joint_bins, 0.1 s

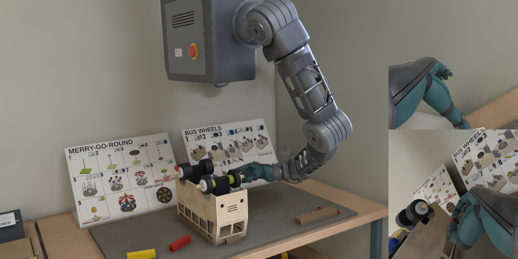R joints 25 14 -84 67 121 -69 -40, 124 82 135, -96 7 -26, 5 100 6, 0, tips 18 35 106, 20 55 108, 6 44 63, -10 42 56. L joints 49 34 -27 125 40 -115 44, 495 190 552, 0 0 -100, -100 0 0, 96, tips 15 12 123, 21 -106 124, 4 -106 125, -13 -107 122. Torso joints 581. Base. Camera -603 -1075 589, 43 88 -19, 89 -45 -6

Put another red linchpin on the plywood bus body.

125 127 132 123 136 121 131 0 128 128 128 128 128 128 128 128 128 128 128 128 128 128 128 128 128 128 128 255 128 128 128 128 128 128 128 128 128 128 128 128 128 128 128 128
